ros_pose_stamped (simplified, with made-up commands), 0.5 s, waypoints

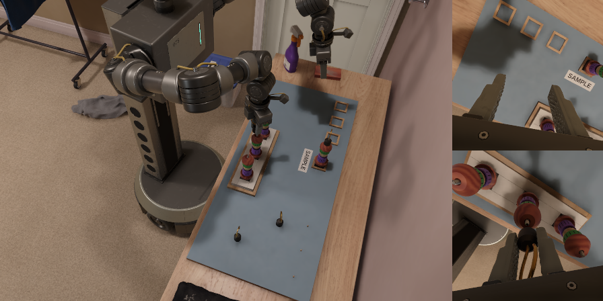R 474 -95 208, -1 0 -100, 82 -58 -1, 23. L 581 203 298, 19 9 -98, 42 -91 0, 55. Camera 825 -878 1236, -31 51 -81, 86 52 0
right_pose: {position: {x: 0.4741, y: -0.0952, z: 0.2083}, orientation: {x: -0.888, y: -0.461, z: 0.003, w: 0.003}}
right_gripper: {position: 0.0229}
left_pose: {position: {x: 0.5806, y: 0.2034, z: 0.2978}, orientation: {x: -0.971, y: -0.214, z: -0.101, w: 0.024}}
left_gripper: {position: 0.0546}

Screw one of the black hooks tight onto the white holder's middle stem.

right_pose: {position: {x: 0.4744, y: -0.0969, z: 0.2080}, orientation: {x: -0.888, y: -0.461, z: 0.003, w: 0.003}}
right_gripper: {position: 0.0131}
left_pose: {position: {x: 0.5808, y: 0.2036, z: 0.2976}, orientation: {x: -0.971, y: -0.214, z: -0.101, w: 0.024}}
